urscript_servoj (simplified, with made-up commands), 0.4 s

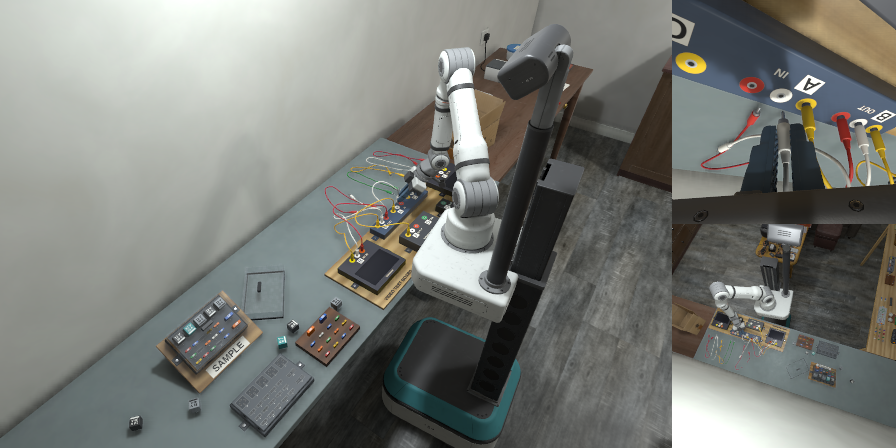R joints 51 41 137 -84 -35 3, 382 -197 93, 49 30 -82, -51 86 1, 9. Torso joints 599. Base. Camera -178 1125 1279, 40 -61 -68, -85 -52 -4
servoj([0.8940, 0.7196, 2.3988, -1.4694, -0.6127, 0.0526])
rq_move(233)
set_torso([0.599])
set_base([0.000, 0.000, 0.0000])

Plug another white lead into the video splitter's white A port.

servoj([0.8950, 0.7468, 2.3889, -1.4458, -0.6150, 0.0225])
rq_move(255)
set_base([0.000, 0.000, 0.0001])
